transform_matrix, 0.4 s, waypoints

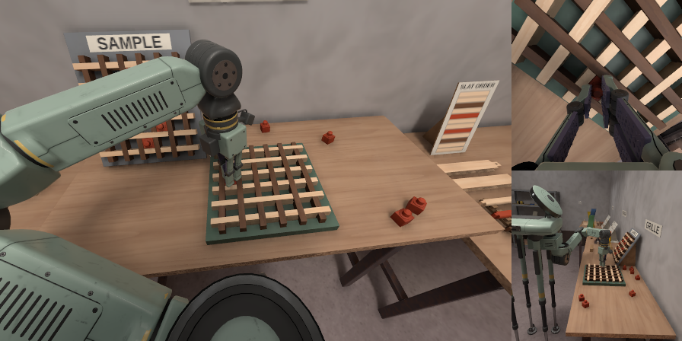R 561 15 58, 0 0 -100, -74 -67 0, 13. Base. Head -7 47. Camera 235 -10 415, 68 -8 -73, -12 -99 0
matrix: 0.670 -0.742 -0.002 0.561 -0.742 -0.670 -0.003 0.015 0.001 0.003 -1.000 0.058; gripper: 0.013
base: 0.000 0.000 0.000
head: -0.123 0.819

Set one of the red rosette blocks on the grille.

matrix: 0.670 -0.742 -0.002 0.561 -0.742 -0.670 -0.003 0.015 0.000 0.003 -1.000 0.057; gripper: 0.027
head: -0.125 0.819
